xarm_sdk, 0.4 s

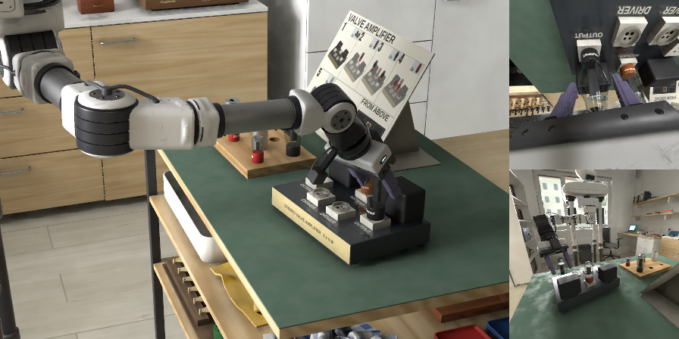R 823 -255 128, 53 28 -80, -48 88 0, 61. Base. Camera 262 -1538 773, 23 89 -41, 97 -25 0
arm.set_servo_cartesian([822.7, -255.1, 128.4, -179.8, 36.9, -151.4])
arm.set_gripper_position(471)
base.move(0.0, 0.0, 0.0)

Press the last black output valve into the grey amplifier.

arm.set_servo_cartesian([797.6, -267.5, 178.7, -179.8, 36.9, -150.6])
base.move(-0.1, -0.1, 0.0)
